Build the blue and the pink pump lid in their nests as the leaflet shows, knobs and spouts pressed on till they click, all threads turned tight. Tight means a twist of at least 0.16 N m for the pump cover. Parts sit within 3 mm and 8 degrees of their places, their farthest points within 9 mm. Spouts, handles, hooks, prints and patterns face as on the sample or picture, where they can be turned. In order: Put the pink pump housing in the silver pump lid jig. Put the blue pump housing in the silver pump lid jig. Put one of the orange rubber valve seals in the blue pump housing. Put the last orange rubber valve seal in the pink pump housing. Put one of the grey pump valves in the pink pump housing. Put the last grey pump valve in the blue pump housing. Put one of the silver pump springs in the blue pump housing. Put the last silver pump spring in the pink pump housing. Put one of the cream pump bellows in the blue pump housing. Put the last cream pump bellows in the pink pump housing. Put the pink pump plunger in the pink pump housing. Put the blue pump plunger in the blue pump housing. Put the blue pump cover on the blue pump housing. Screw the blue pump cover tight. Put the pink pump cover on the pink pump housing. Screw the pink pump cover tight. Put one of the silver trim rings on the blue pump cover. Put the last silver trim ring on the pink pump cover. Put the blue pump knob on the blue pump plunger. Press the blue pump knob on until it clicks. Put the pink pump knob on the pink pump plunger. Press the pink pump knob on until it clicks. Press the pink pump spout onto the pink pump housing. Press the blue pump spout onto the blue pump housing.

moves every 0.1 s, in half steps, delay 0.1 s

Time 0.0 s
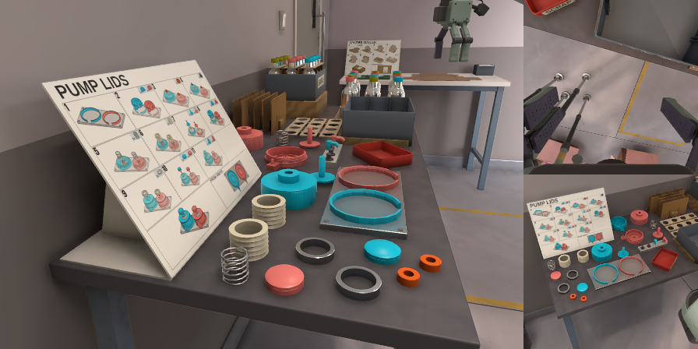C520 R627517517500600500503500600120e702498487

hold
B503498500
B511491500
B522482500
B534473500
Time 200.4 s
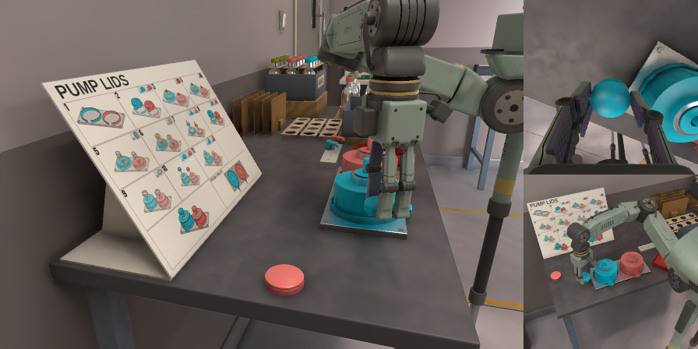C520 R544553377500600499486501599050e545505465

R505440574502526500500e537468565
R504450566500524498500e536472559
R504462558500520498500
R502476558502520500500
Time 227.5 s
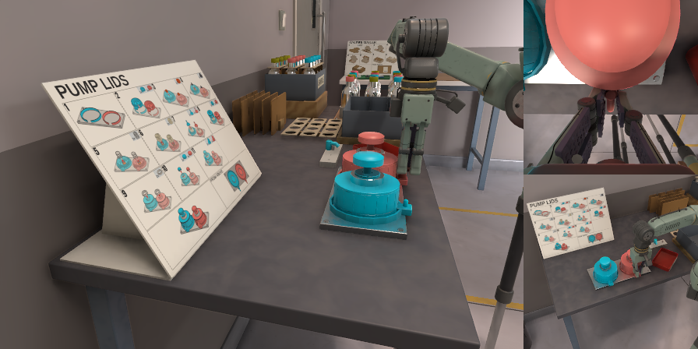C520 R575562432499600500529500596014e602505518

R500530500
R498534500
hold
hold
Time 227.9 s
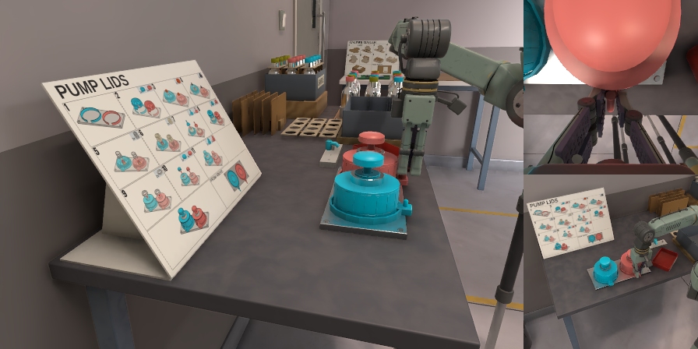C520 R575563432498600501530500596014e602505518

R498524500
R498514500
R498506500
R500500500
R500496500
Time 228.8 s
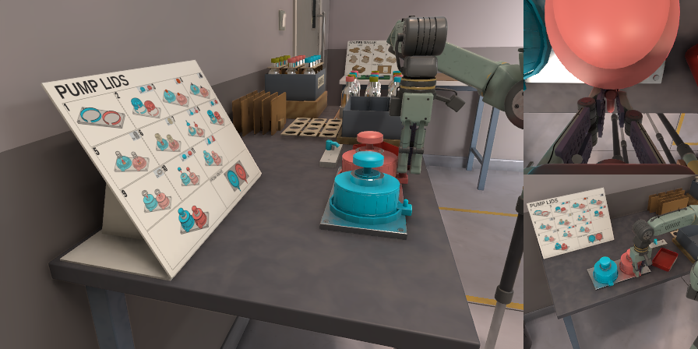C520 R575562432500600500529500596014e602506518

R500502500
R500506500500500502510
hold
hold
hold
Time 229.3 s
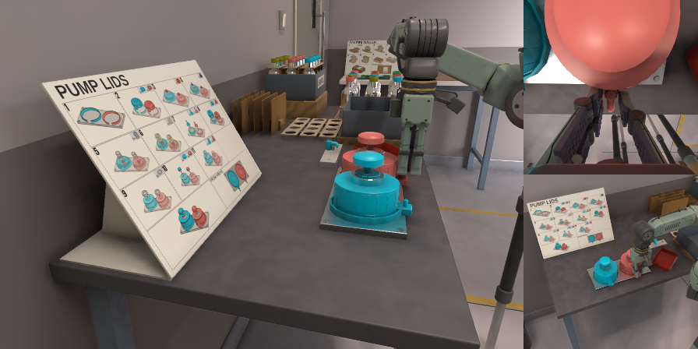C520 R575562432499600500529500596024e602506518

hold
hold
R500480500
R500456502500500500505
R497432506e514472497
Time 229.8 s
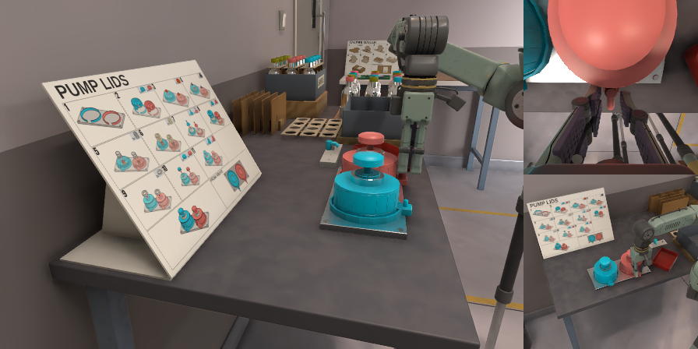C520 R575560432499600500529500596025e602505518

R495422511e518468496
R490424521500502498500
R485436532500504498500
R483460534500506500500
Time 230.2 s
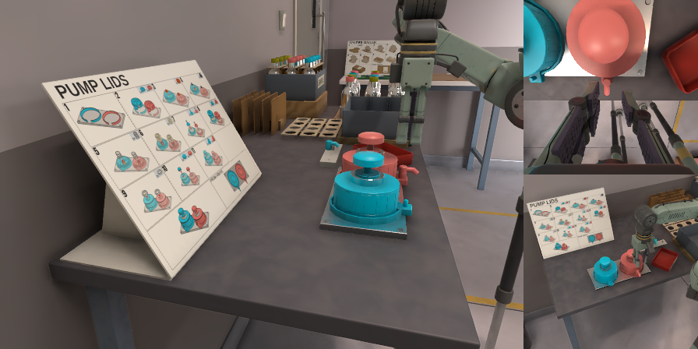C520 R574544435500600500530500595030e606500518

R485480534
R482492542500506500500
R477500553500506498500
R468506565500508500500
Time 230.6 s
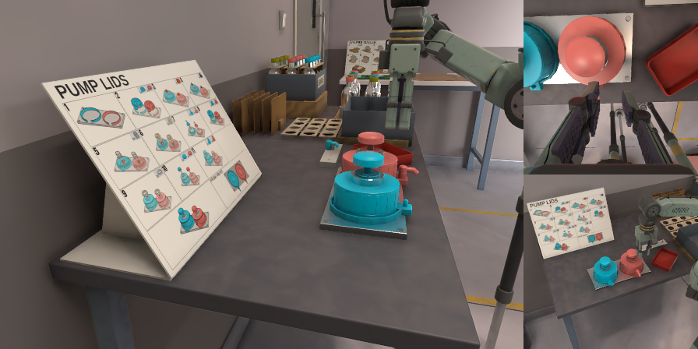C520 R570540443500600500534500594030e610501521

R463510578502510500500e535524525
R460520586502510500500e551506523
R459530592500512500500e556498521
R457534593500512502500e546510520
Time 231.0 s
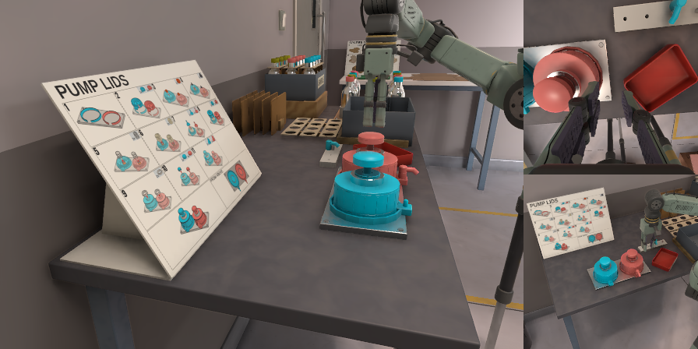C520 R562543460501600499540500592030e618505526

R459534592502512502500e532522517
R457536593502512500500e522530516
R459536590502510500500e515528513
R460534584500510502500e513526511
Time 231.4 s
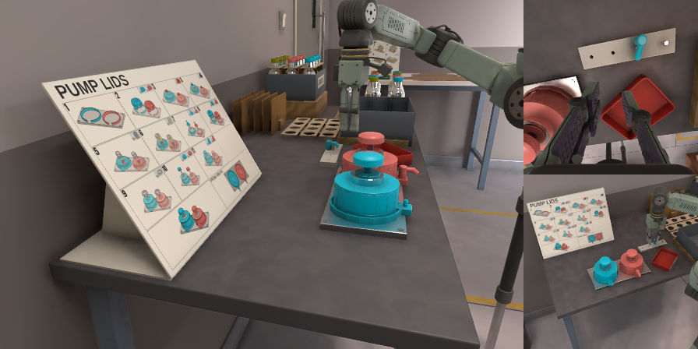C520 R554550479501600499548500588030e625509529

R467532574500510502500e511522509
R475528555
R483526534502504502500
R490516517
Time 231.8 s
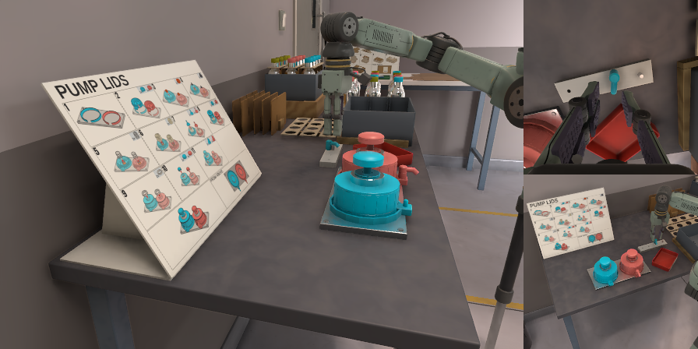C520 R548557493500600499553501585030e627514531

hold
hold
hold
R500516498
R500530498
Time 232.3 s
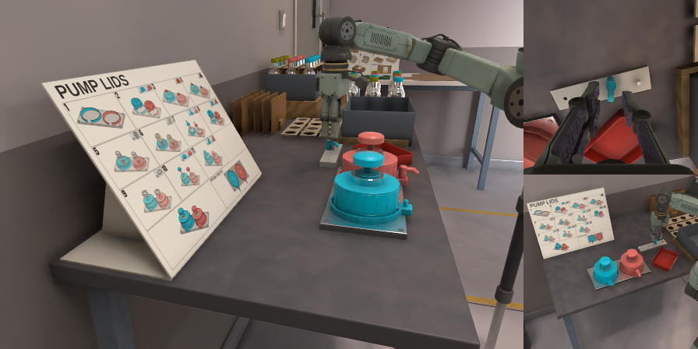C520 R547558494500600500553500585030e627515532

R502536500
R502530500
R500518500
hold
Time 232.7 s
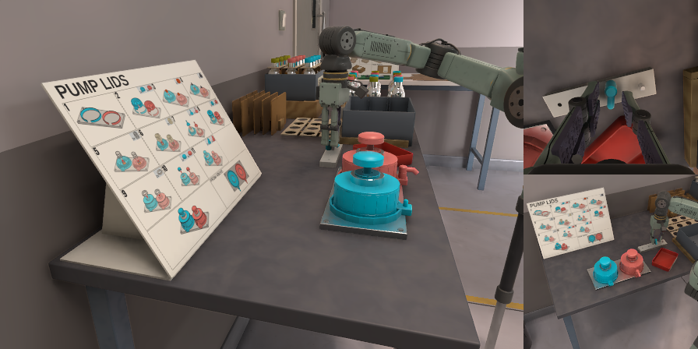C520 R547564494500600500553500585030e628519532

R500500500
R500500500500500500470
hold
hold
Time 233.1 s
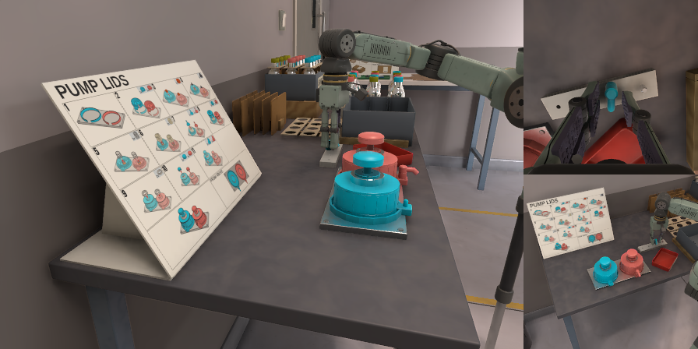C520 R547565494500600500553500585028e627519532

hold
hold
hold
hold
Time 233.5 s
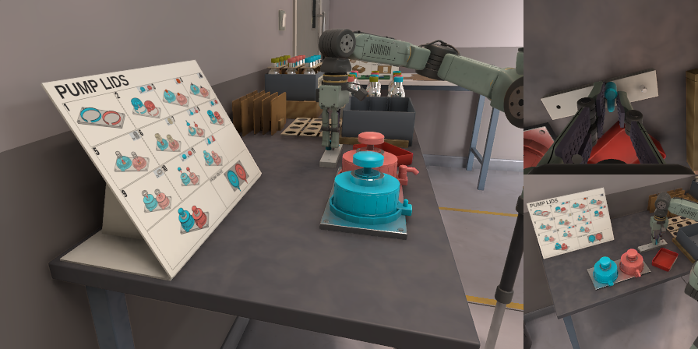C520 R547565494500600500553500585015e627519532

hold
hold
hold
R502476498e500482496
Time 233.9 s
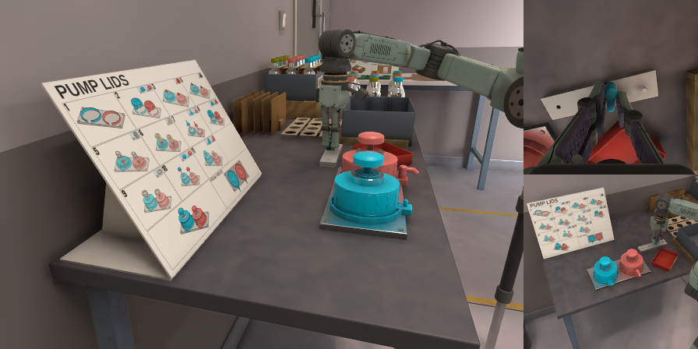C520 R547565494500600500553500585014e627519532

R503452494500498500500e497468492
R508434477
R512434455500496500500
R521440426500492498500
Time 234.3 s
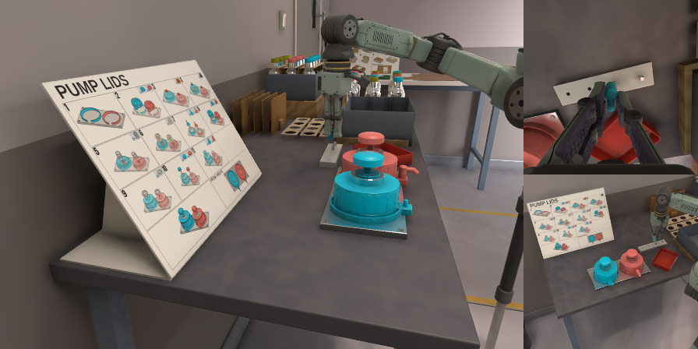C520 R548555491499600500552500585014e627514531

R527450405500490498500e474462482
R530458397500490500500e472460479
R530458395498492500500e467460475
R530458395498492500500e461462472
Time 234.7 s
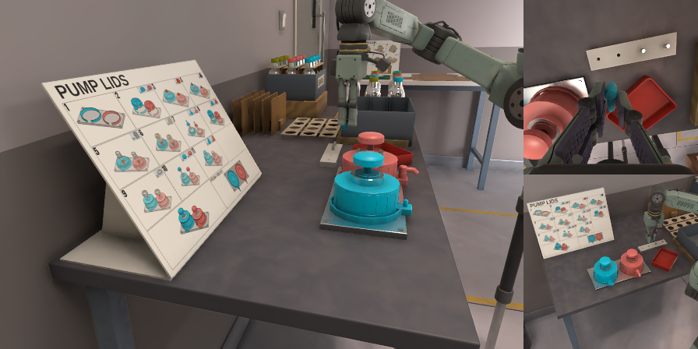C520 R553545472499600501547500588014e622507528

R530460397498490498500e459460468
R525466409498490498500
R522472421498494500500
R518484434498494500500
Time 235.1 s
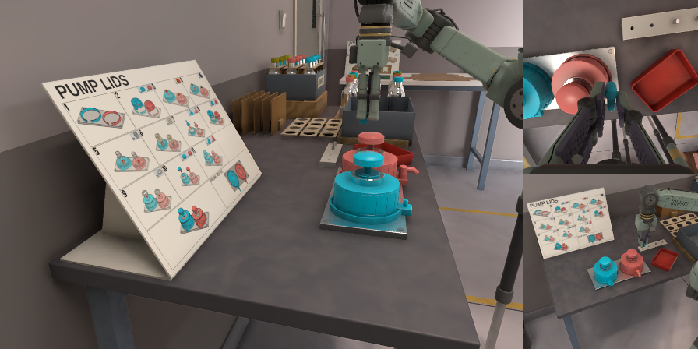C520 R559537452500600500541500591014e614498521

R518494438500494500500
R521500426500494500500
R526506413500492500500e440500464
R525524409498492500500e432512461
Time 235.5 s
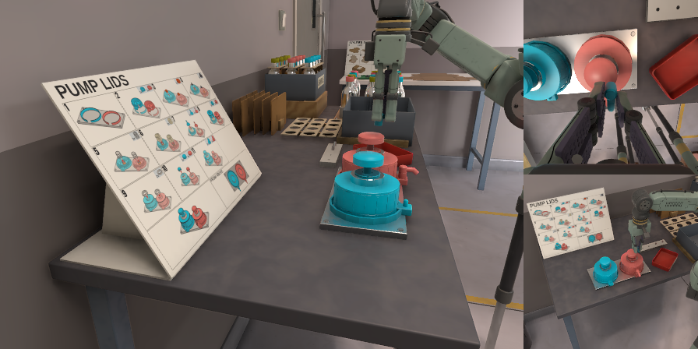C520 R563536437499600501537500593014e607494516

R524548413498492500500e434516460
R523564425498494498500e430538465
R520568436498494500500e437542468
R514560454
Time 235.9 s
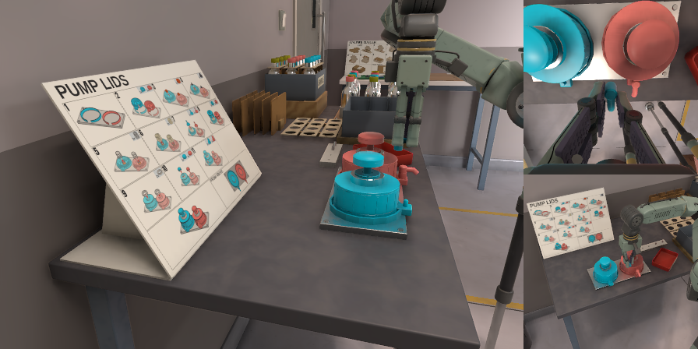C520 R568546420500600500532500595014e593497507

R509546471500496500500
R505524487
hold
hold
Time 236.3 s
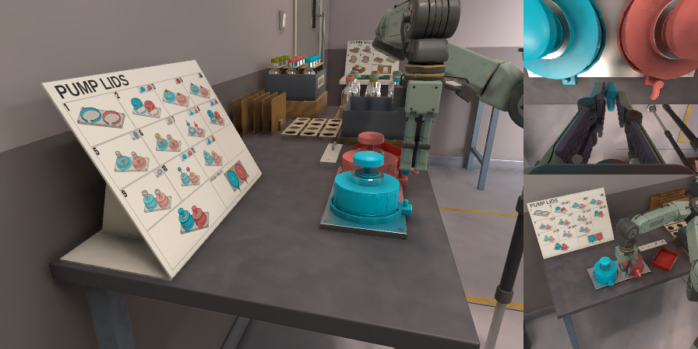C520 R570554415500600500530500595014e587502503

hold
hold
R492502481500502500500
R486504457
R480508438500502500500e454500442
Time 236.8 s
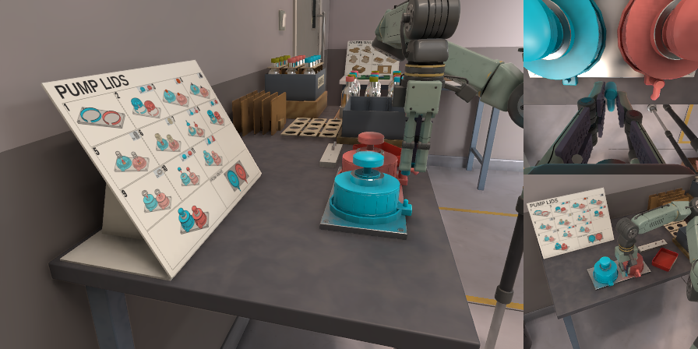C520 R569554414500600500531500595014e586502502

R477510430e443522435
R482514439498502500500e453526446
R488518455e468518459
R494520477
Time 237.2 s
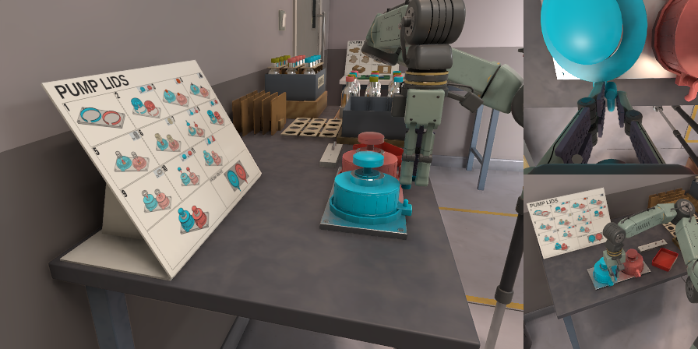C520 R565556401500600500532500595014e576504490

R497522492
R498524500
R500520500
R500512500
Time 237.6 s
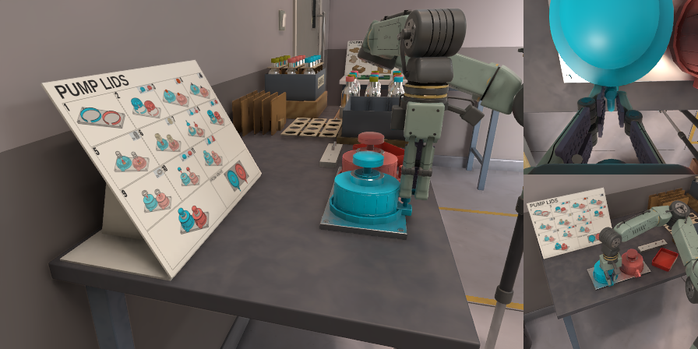C520 R564561398500600500532500595014e573506488

hold
hold
R500508500
R500514500
R500520500
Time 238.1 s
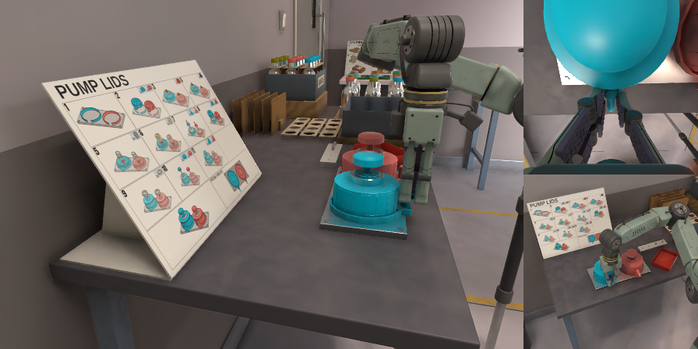C520 R564562398500600499532501595014e573507488

R500526500
R500532500
R498534500
hold
